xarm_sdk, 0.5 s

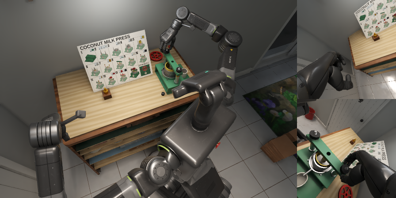R 458 -373 212, 0 0 -100, 15 99 0, 35, tips 15 22 124, 24 72 126, 6 72 125, -10 41 66, -21 39 59. L 373 368 321, -1 0 -100, -98 18 1, 21, tips 17 -22 107, 17 -72 108, 6 -43 74, -10 -40 66, -22 -39 60. Base. Camera -56 354 977, 37 -41 -83, -73 -69 1
right.set_servo_cartesian([457.7, -373.0, 211.6, -180.0, 0.2, 171.3])
right.set_gripper_position(311)
right.move_thumb(15.1, 21.7, 124.1)
right.move_index(23.8, 71.8, 125.7)
right.move_middle(6.3, 71.7, 125.2)
right.move_ring(-9.9, 40.5, 66.1)
right.move_little(-21.2, 38.8, 59.4)
left.set_servo_cartesian([372.9, 367.9, 320.7, 179.7, 0.0, -100.6])
left.set_gripper_position(182)
left.move_thumb(16.6, -21.9, 106.8)
left.move_index(16.7, -71.7, 107.8)
left.move_middle(6.2, -43.3, 74.0)
left.move_ring(-10.0, -39.8, 65.9)
left.move_little(-21.6, -38.6, 59.8)
base.move(0.0, 0.0, 0.0)

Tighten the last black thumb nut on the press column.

right.set_servo_cartesian([459.3, -372.1, 211.1, -180.1, 0.1, 194.3])
right.set_gripper_position(309)
right.move_thumb(15.2, 21.4, 123.9)
right.move_index(23.7, 72.0, 125.6)
right.move_middle(6.3, 72.0, 125.1)
right.move_ring(-9.9, 40.7, 66.0)
right.move_little(-21.5, 39.4, 58.6)
left.set_servo_cartesian([373.7, 368.5, 320.3, 179.7, 0.0, -100.6])
left.set_gripper_position(184)
left.move_thumb(16.6, -22.0, 106.8)
left.move_index(17.0, -72.0, 107.9)
left.move_middle(6.3, -43.3, 74.1)
left.move_ring(-10.1, -39.8, 65.8)
left.move_little(-21.3, -38.6, 59.9)
